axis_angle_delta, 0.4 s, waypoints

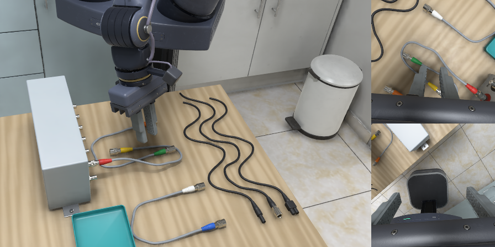R 435 -96 313, 0 0 -100, 0 -100 0, 110. L 580 184 90, 11 24 -96, 91 -41 0, 21. Camera 1209 353 714, -73 -11 -67, -23 97 10

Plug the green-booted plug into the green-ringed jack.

right position: 0.0 0.0 0.0; rotation: 0.23 -0.97 0.03 0.1
left position: -2.2 1.7 0.0; rotation: 0.00 0.00 1.00 39.0
